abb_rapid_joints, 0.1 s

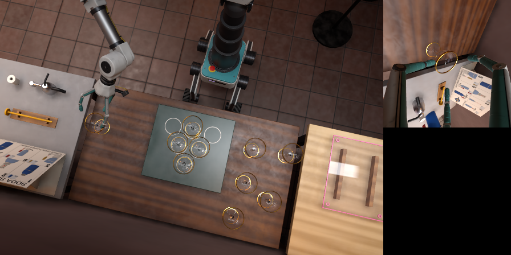R joints 63 72 -94 112 25 -58 89, 622 -452 163, 59 -24 -77, 71 -30 64, 105, tips 0 -43 199, 58 34 199, -58 34 199. Torso joints 442. Base. Camera 778 32 1517, -16 -5 -99, -28 96 -1
MoveAbsJ [63.3,72.2,-94.0,112.1,25.5,-57.6,89.2], vmax, fine, tool0;
g_MoveTo 105.2;
Set_thumb [0.0,-42.6,199.2];
Set_index [57.9,33.9,199.5];
Set_middle [-58.2,33.7,199.5];
Set_torso [442.1];
Set_base [0.0,0.0,0.0];

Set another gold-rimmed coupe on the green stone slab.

MoveAbsJ [62.8,71.5,-94.1,111.0,25.0,-57.0,89.5], vmax, fine, tool0;
g_MoveTo 104.9;
Set_thumb [0.0,-42.3,199.0];
Set_index [58.6,34.0,199.4];
Set_middle [-57.9,33.8,199.1];
